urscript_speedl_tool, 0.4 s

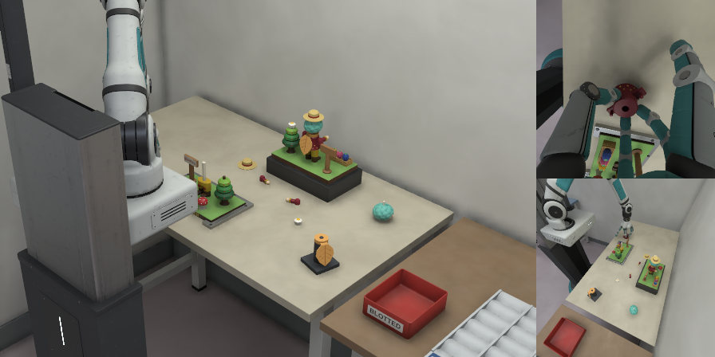R -344 1139 1967, 0 100 0, 99 0 16, 33, tips 0 -25 146, 94 -31 143, 14 20 146, -14 20 146, -95 -31 143. Base. Camera 1176, 1 51 86, 100 -2 0

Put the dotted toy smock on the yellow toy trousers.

speedl(in_tool([-0.036, 0.042, -0.129, 0.00, 0.00, -0.17]), a=5)
rq_move(226)
set_thumb([0.000, 0.000, 0.000])
set_index([-0.003, 0.002, 0.002])
set_middle([0.000, 0.000, 0.000])
set_ring([0.000, 0.000, 0.000])
set_little([0.002, 0.001, 0.002])
set_base([0.000, 0.000, 0.000])
